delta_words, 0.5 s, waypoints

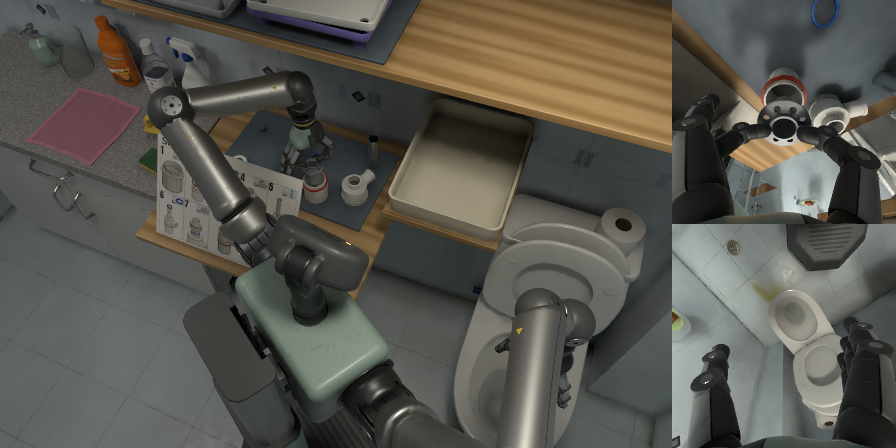R 345 1112 377, 0 100 0, -56 0 83, 126, tips 0 -75 145, 23 74 147, 0 74 147, -23 74 147. L -118 1196 990, 6 99 -11, 92 -1 39, 26, tips 0 23 129, 23 -78 145, 0 -21 131, -23 -78 145. Base. Camera 1339, -4 83 55, 100 4 0

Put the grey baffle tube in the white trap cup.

R right 0 tipaway 0 L down 40 near 1 tipaway 0 close 15t500496499i500499500m500506498r500500500 B500500500
